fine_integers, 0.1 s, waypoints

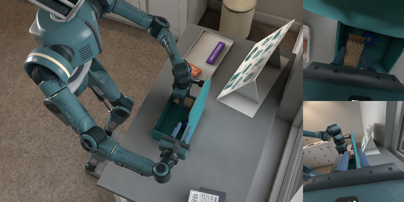R 593 -199 1038, 9 100 -4, 100 -9 -2, 30. L 531 16 895, 10 -1 -99, -9 -100 0, 47. Base. Camera 793 -904 2322, -24 51 -83, 94 35 -5
59273,-19926,103841,-13148,-11794,-12399,3048,53059,1567,89460,31310,-1472,1577,4745,0,0,0

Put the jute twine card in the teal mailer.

59263,-19965,103784,-13149,-11864,-12415,3048,53229,1631,87547,31282,-1529,1589,4474,-13,-2,-3
